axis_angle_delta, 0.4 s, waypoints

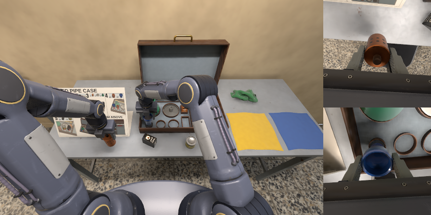R 531 80 96, 1 0 -100, 0 -100 0, 57. L 374 260 157, 0 0 -100, 0 -100 0, 47. Base. Head 0 52. Camera 49 1 800, 62 0 -79, 0 -100 0

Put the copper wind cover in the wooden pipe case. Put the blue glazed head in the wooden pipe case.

right position: 0.0 -0.2 -1.2; rotation: -0.57 0.31 0.76 0.7; gripper: 5.4
left position: 0.0 0.1 0.0; rotation: 0.13 -0.29 -0.95 0.7; gripper: 4.4
base: 0.0 0.0 0.0
head: 0.0 0.3
